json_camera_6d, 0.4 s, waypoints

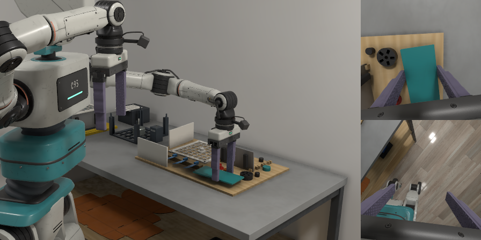R -174 -6 1223, -2 96 27, -23 26 -94, 128. L 147 185 1670, -1 96 27, -63 20 -75, 78. Base. Camera 1521, 2 -96 -27
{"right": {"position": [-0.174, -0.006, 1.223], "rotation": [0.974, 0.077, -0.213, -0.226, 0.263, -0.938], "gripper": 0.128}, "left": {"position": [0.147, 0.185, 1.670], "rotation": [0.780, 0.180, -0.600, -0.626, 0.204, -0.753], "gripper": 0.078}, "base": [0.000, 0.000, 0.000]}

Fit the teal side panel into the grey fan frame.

{"right": {"position": [-0.173, -0.005, 1.230], "rotation": [0.964, 0.118, -0.239, -0.263, 0.290, -0.920], "gripper": 0.128}, "left": {"position": [0.149, 0.089, 1.641], "rotation": [0.780, 0.180, -0.600, -0.626, 0.204, -0.753], "gripper": 0.068}, "base": [0.000, 0.000, 0.000]}
